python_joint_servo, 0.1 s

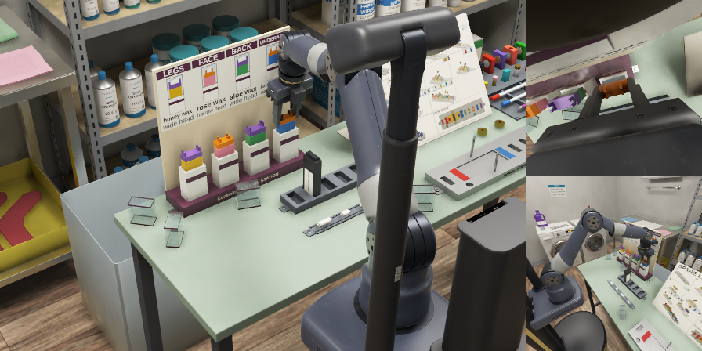R joints 16 48 56 3 65 -16, 651 -156 158, 20 -1 -98, -1 -100 1, 48. Torso joints 510. Base. Camera -764 875 1245, 67 -45 -59, -57 -82 -2
arm.servo_j([0.275, 0.846, 0.978, 0.052, 1.128, -0.284])
arm.gripper.move(0.048)
torso.move(0.510)
base.move(0.000, 0.000, 0.000)

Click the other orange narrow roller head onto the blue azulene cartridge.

arm.servo_j([0.274, 0.855, 0.973, 0.047, 1.142, -0.281])
arm.gripper.move(0.039)
torso.move(0.509)
